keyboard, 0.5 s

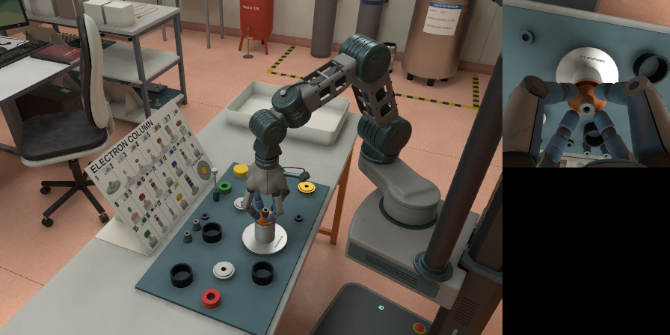R 41 762 834, 0 100 0, -86 0 -51, 36, tips 0 -27 157, 27 0 157, 0 27 157, -27 0 158. Camera 890, 0 59 80, 100 0 0

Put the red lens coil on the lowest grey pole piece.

> r9 z15 ring 1 0 0
